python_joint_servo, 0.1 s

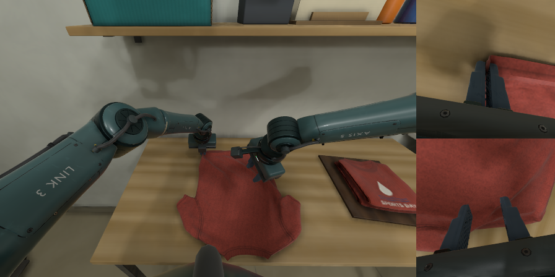R joints 114 39 -124 119 -102 58 -25, 450 -145 923, 31 6 -95, 91 28 32, 38. L joints 92 -9 -143 40 -58 46 45, 653 25 822, 33 0 -94, 1 -100 0, 4. Torso joints 379. Base. Head 0 38. Camera 116 0 1320, 79 0 -62, 0 -100 0
right.servo_j([1.981, 0.687, -2.168, 2.080, -1.778, 1.008, -0.432])
right.gripper.move(0.038)
left.servo_j([1.611, -0.160, -2.497, 0.694, -1.020, 0.805, 0.780])
left.gripper.move(0.004)
torso.move(0.379)
base.move(0.000, 0.000, 0.000)
head.move(0.002, 0.662)

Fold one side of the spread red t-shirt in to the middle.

right.servo_j([1.977, 0.632, -2.161, 2.127, -1.821, 1.013, -0.472])
left.gripper.move(0.006)
